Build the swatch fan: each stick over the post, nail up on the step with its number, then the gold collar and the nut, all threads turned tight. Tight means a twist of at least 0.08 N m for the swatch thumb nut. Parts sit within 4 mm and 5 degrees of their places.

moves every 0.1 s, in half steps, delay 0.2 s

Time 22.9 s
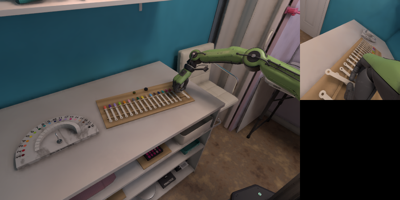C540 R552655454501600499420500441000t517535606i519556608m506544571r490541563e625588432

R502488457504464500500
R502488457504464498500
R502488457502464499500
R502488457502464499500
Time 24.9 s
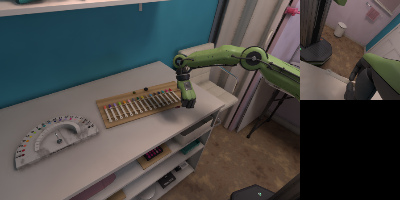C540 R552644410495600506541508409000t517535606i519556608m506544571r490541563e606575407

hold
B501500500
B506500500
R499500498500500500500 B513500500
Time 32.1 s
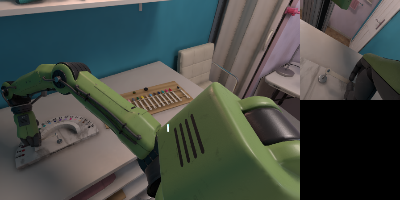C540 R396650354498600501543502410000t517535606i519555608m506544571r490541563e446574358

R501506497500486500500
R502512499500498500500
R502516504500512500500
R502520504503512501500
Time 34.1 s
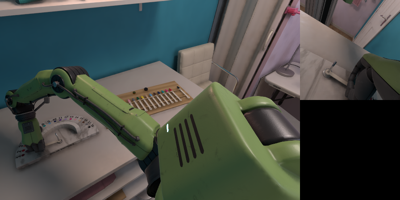C540 R396659355497600504545505411000t517538606i519554608m507543572r490540564e444577358

R506496504496482500500t500491501
R509502505493474499500t500496501
R511502504493472499500
R506506504494478501500
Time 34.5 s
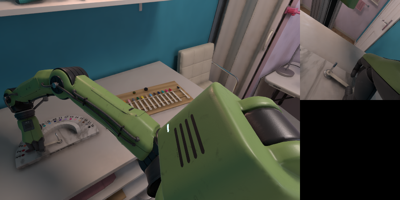C540 R398658355498600501554502416015t517526607i517568608m507543574r490540566e443578356

R503514501499492503500
R503516501
R500514500501502502500
R499508498
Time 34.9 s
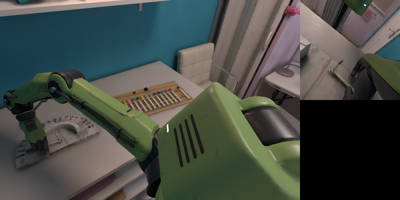C540 R398660356497600499562501421016t517525607i517569608m507543574r490540566e442580356

R501504493500498500500
R503502492
R503500492499498498500
R504498494
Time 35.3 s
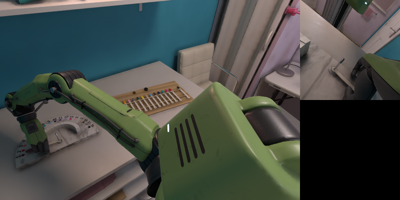C540 R399661355496600499562501422016t517525607i517569608m507543574r490540566e442580356

R504500494500498500500
R501500497
R498498501500500500500
R499496503
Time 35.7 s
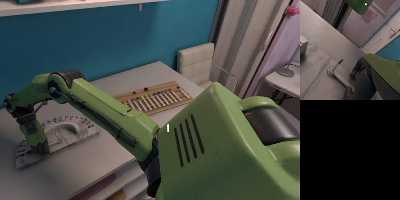C540 R399661354497600498563501422016t517525607i517569608m507543574r490540566e442580355

hold
hold
hold
R500496500
R500490500
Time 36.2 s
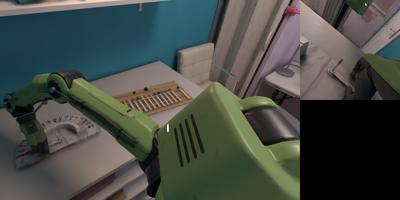C540 R399661354497600498563501422016t517525607i517569608m507543574r490540566e442580355

R500480500499502498500
R500470500496502497500
R500460500496502497500
R501452502496504497500t500504500i500496500
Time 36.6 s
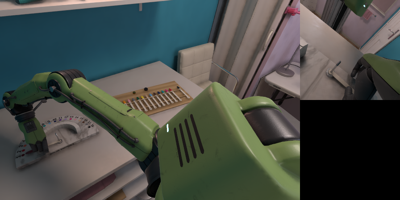C540 R399657354498600497562499422016t517525607i517569608m507543574r490540566e443579356

R499456516498516496500t500505500i501495500
R500464531500528500500i501495500
R499472538500536500500i500497500
R499476538500536500500t500501500i500498500
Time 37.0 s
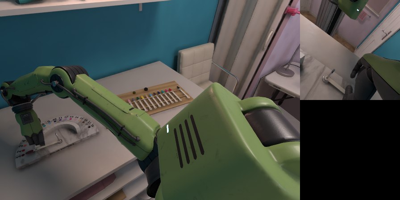C540 R398648357499600496553497415009t517530607i518564608m507543574r490540566e446576359

R497480535502536499500t500502500
R497486535501536497500t500499499i500498499m500500499r500500499
R497492535501536497500t500501500i500499500m500500501r500500501
R498500537499536498500
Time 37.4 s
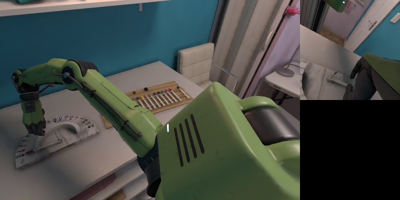C540 R398644365499600496528497404006t517531606i518562608m507543574r490540566e451576366

R495504536501536497500r500500501
R495506536501536497500
R492508535502536499500
R493510537502536499500
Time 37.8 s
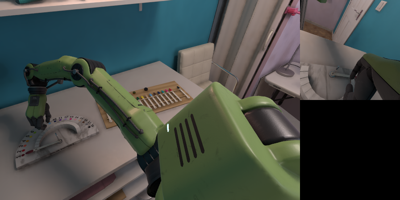C540 R397644372500600497505497400006t517532607i518562608m507543575r490540567e454577370

R494510538501536497500
R492510539501536497500
R491508537502536499500
R492508539500536500500
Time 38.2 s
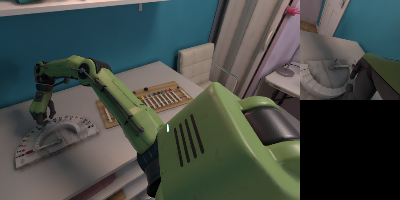C540 R396646381500600498475498403005t517532607i518562608m507543575r490540567e459580375

R492506539499536498500
R494504538499536498500
R494504538499534498500
R494506538499536498500
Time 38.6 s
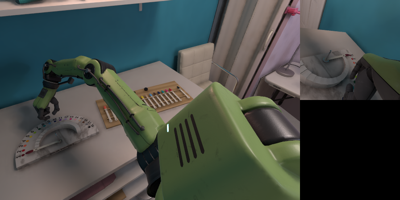C540 R394648389501600497450498413005t517532607i518562608m507543575r490540567e462583378

R494506538497536499500
R494508538497536499500
R495510540499536498500
R495514540499536498500
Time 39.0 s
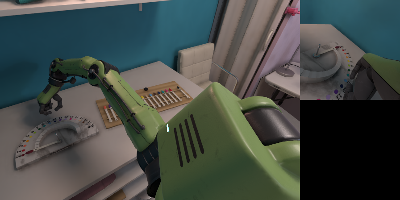C540 R393649398501600494429497429005t517532607i518562608m507543575r490540567e464585381

R495516540499536498500
R495518540499536498500
R495518540499536498500
R498518537499534498500
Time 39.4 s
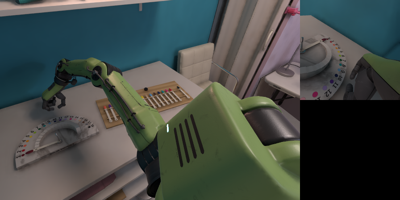C540 R392653406501600493413498451005t517532607i518562608m507543575r490540567e466588382

R498512523500520500500
hold
hold
R500500500502500499500
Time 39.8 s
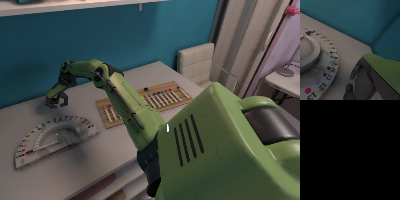C540 R391655411501600492406498465005t517532607i518562608m507543575r490540567e467590383

R500500500
hold
hold
B497500500
B491500500
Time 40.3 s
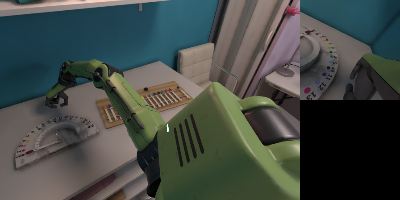C540 R391655411501600493406499465005t517532607i518562608m507543575r490540567e467589383

B483500501
B476500501
B470500502
B464500502
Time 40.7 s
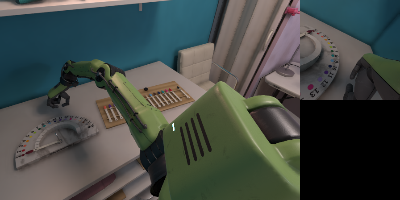C540 R395655412501600493406499465005t517532607i518562608m507543575r490540567e472589385

B457500502
B451500502
B447500502
B443500503
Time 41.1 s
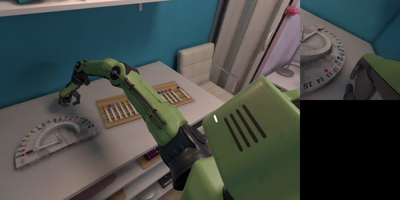C540 R410655417501600493407499464005t517532607i518562608m507543575r490540567e489589390

B438500503
B434500504
B431500503
B429500504
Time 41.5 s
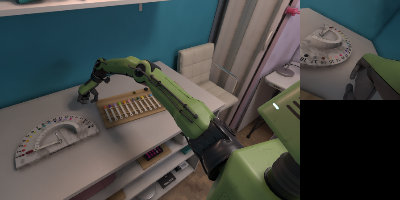C540 R430655422501600493407499464005t517532607i518562608m507543575r490540567e506589395

B427500504
B426500504
B425500503
B426500504
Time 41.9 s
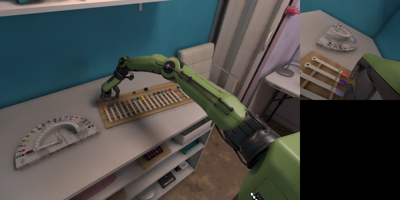C540 R461655431501600493407499463005t517532607i518562608m507543575r490540567e541589406

B427499504
B428499504
B429500502
B433500501
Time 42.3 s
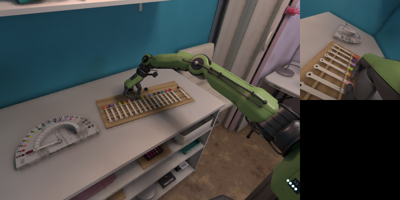C540 R489655439501600493408499461005t517532607i518562608m507543575r490540567e569589415

B437500502
B440500503
B445500502
B450500503
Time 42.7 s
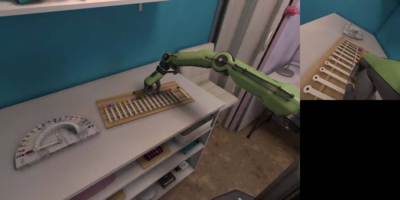C540 R515655448501600493408499461005t517532607i518562608m507543575r490540567e595589424

B455500503
B461500502
B467500501
B474500501
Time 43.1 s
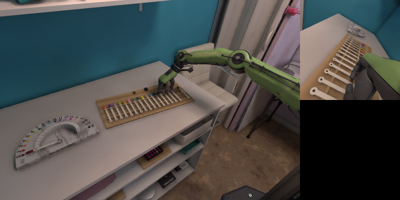C540 R534655454501600493408498460005t517532607i518562608m507543575r490540567e612589430

B480500501
B487500501
hold
hold
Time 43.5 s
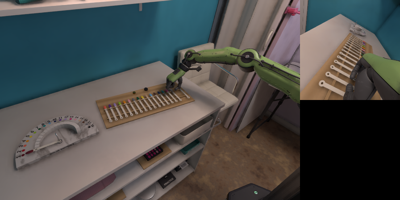C540 R543655457501600493408498460005t517532607i518562608m507543575r490540567e621589433

hold
hold
hold
hold
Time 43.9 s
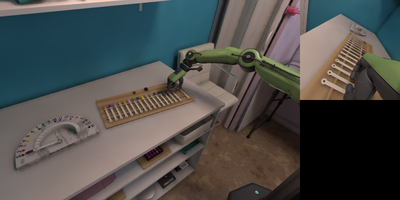C540 R544655457502600493408499460005t517532607i518562608m507543575r490540567e621589433

hold
hold
R496500497
R481500485503504501500
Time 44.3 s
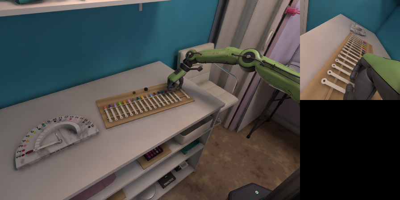C540 R544655457502600493408499460005t517532607i518562608m507543575r490540567e621589433

R462498472504506503500
R452498465506508504500
R457498465506508504500
R474500479504506503500
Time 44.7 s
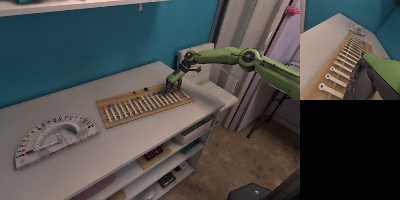C540 R539655453500600495407498463005t517532607i518562608m507543575r490540567e618587430

R490500494
hold
hold
B499500500
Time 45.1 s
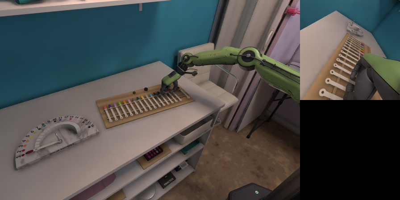C540 R534655449499600498406498466005t517532607i518562608m507543575r490540567e617586429

B492500494
B482500487
B478500483
B485500488
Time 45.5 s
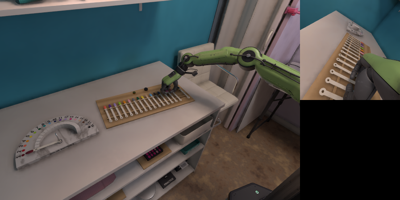C540 R535655450499600498406498467005t517532607i518562608m507543575r490540567e618586430

hold
hold
hold
hold
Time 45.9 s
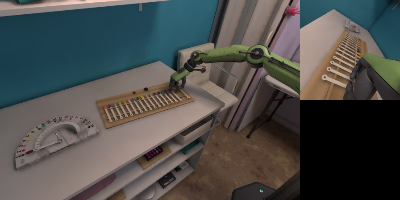C540 R546655459498600497405497470005t517532607i518562608m507543575r490540567e628586435

hold
hold
hold
R500520500503504501500
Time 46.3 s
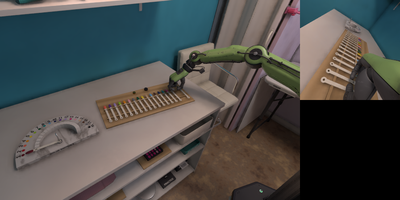C540 R545655458498600497405498470005t517532607i518562608m507543575r490540567e627586434

R503538501504508503500
R503540501503510501500
R500528500503508501500
R499516498503506501500
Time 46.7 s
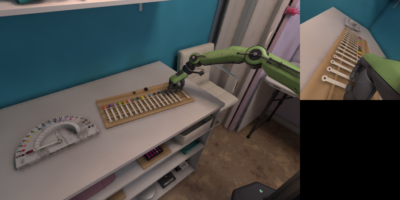C540 R545660458497600499404497473005t517532607i518562608m507543575r490540567e628587435

R499510498
R500506500500502500500
Ri500501500
R500502500
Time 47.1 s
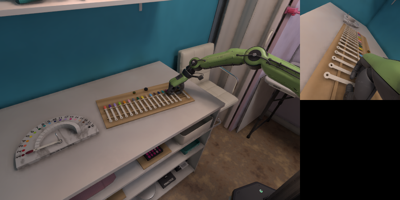C540 R545664458497600500403497477005t517532607i518562608m507543575r490540567e628588435

hold
hold
hold
hold
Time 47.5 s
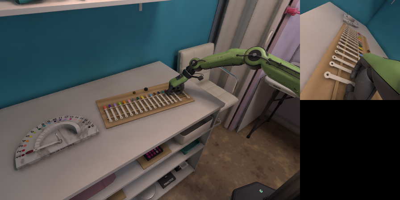C540 R545664458497600500403497477006t517532607i518562608m507543575r490540567e628588435

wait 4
Rt500505500i500495500
hold
Ri501495500
Ri501495500
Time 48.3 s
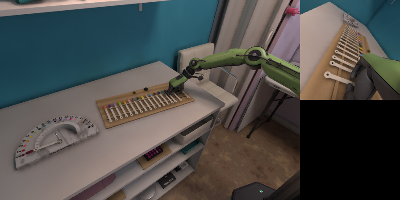C540 R545664458497600500403497477001t517536607i518559608m507543575r490540567e628588435

Rt500497499i500499499m500500499r500500499
Rt500498499m500500498r500500498
Rt500501499i500498499m500500497r500500497
Rt500501500
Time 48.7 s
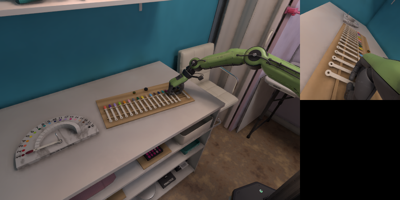C540 R545664458497600500403497477000t517535606i519557608m507543574r490540566e628588435

Rm500500498r500501498
Rt500501500
R500500500
R500496500
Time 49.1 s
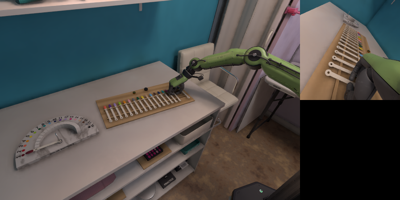C540 R545664458497600500403497477000t517535606i519556608m507543571r490541563e628588435

R500490500499498498500i500498499
R500484500497496499500
R499478498497494499500t500502499m500500499
R500472500497494499500i500499500
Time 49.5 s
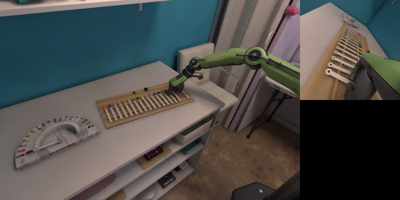C540 R545662458498600499403498476000t517535607i519555607m507543571r490541563e628587435

R500470500497494499500
R500482500
hold
hold
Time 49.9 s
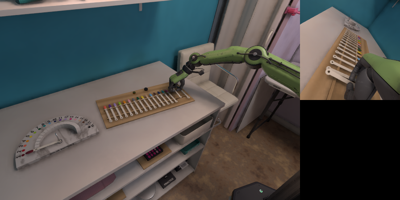C540 R545657458498600498404498472000t517535606i519555608m507543570r490541563e627586435

hold
hold
R502500499
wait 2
R501498497500498500500
R503494483502484499500
R504490467505470497500
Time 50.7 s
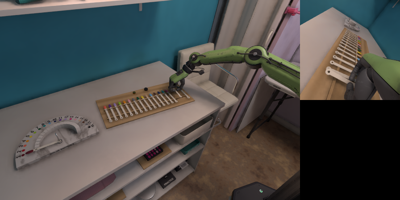C540 R545657458498600497404498472000t517535606i519555608m507543570r490541563e628586435

R505488460507464497500
R507488459505462497500
R507486459505462497500
R508486461505462497500
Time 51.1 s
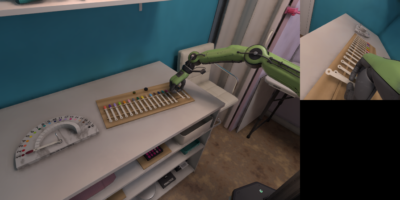C540 R547655451500600501414501449000t517535606i519555608m507543570r490541563e626584433

R508486461505462497500
R508488461505462497500
R506488462505462497500
R506488462505462497500
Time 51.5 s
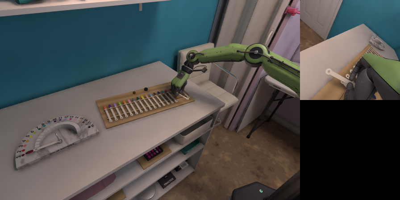C540 R548652444501600505429504430000t517535606i519555608m507543570r490541563e624582431

R508488461504462498500
R508488461504462498500
R508488461504462498500
R506488462504462498500
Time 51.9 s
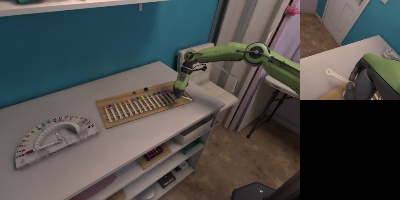C540 R550650435500600510454509411000t517535606i519555608m507543570r490541563e620579426

R506488462504462498500
R506488462504462498500
R507488463503462496500
R507490463503464496500
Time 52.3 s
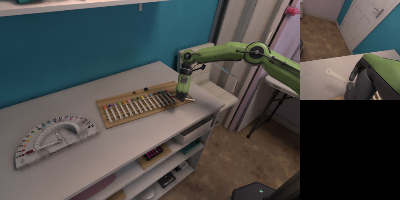C540 R551647427498599512481512402000t517535606i519555608m507543570r490541563e617577421

R504490462502464499500
R504488462502462499500
R504488462501462497500
R503490465501464497500
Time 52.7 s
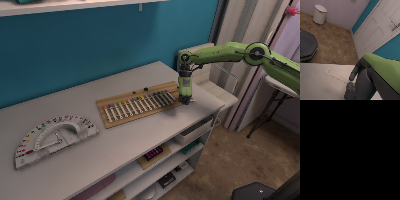C540 R552645419495599513509514401000t517535606i519555608m507543570r490541563e613575415

R503494479501478497500
R501498493
hold
R500500500498500501500
